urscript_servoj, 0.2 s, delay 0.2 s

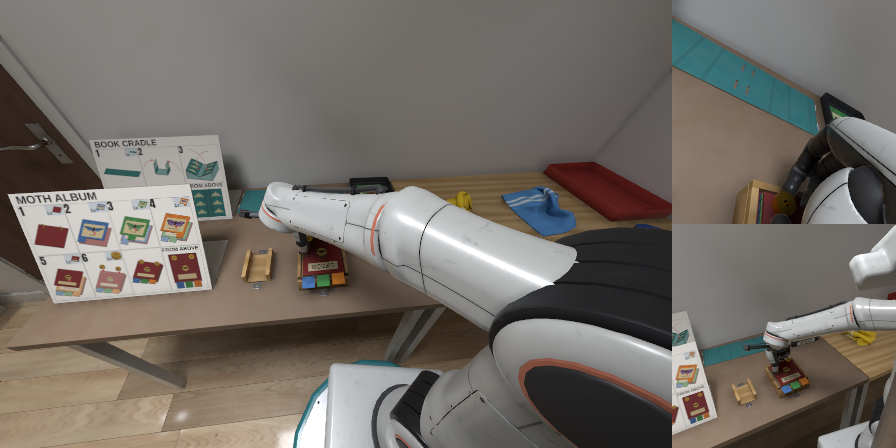R joints -44 -4 121 -57 57 64, 479 269 56, -1 -1 -100, 98 -20 0, 10, tips 24 44 154, 25 89 156, 9 61 104, -14 57 92, -30 55 84. Torso joints 304. Base. Camera 22 162 594, 71 4 -70, 6 -100 0
servoj([-0.7700, -0.0723, 2.1152, -0.9900, 0.9911, 1.1255])
rq_move(236)
set_thumb([0.024, 0.044, 0.154])
set_index([0.025, 0.089, 0.156])
set_middle([0.009, 0.061, 0.104])
set_ring([-0.014, 0.057, 0.092])
set_little([-0.030, 0.055, 0.084])
set_torso([0.304])
set_base([0.000, 0.000, 0.0000])

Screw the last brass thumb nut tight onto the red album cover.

servoj([-0.6873, -0.1424, 2.1848, -0.8161, 0.7427, 0.8443])
rq_move(255)
set_thumb([0.026, 0.051, 0.151])
set_index([0.027, 0.082, 0.153])
set_middle([0.009, 0.061, 0.101])
set_ring([-0.014, 0.057, 0.090])
set_little([-0.030, 0.055, 0.080])
set_base([0.000, 0.000, -0.0003])
